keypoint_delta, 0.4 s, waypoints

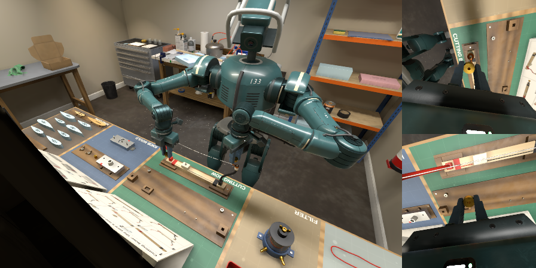R -144 575 590, -1 100 -1, 88 0 -48, 22. L 142 519 509, 0 100 0, -80 0 -60, 23. Base. Camera 740, 1 62 79, 100 -1 0

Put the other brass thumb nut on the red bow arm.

R465466560518500486483500518 L500500500518500514481500486 B500500500
